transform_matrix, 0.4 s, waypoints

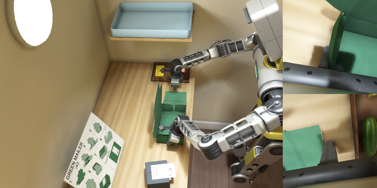R 501 -274 19, 8 -5 -100, -2 -100 5, 0. L 503 125 19, 36 -1 -93, -2 -100 0, 9. Base. Camera 374 1007 1421, 18 -65 -74, -98 -15 -11
right matrix: 0.997 -0.021 0.076 0.501 -0.017 -0.999 -0.049 -0.274 0.077 0.048 -0.996 0.019; gripper: 0.000
left matrix: 0.933 -0.016 0.358 0.503 -0.014 -1.000 -0.008 0.125 0.359 0.003 -0.933 0.019; gripper: 0.009
base: 0.000 0.000 0.000

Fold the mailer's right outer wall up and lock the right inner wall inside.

right matrix: 0.997 -0.022 0.077 0.501 -0.018 -0.999 -0.051 -0.272 0.078 0.049 -0.996 0.011
left matrix: 0.931 -0.015 0.364 0.503 -0.012 -1.000 -0.009 0.126 0.364 0.004 -0.931 0.010; gripper: 0.000
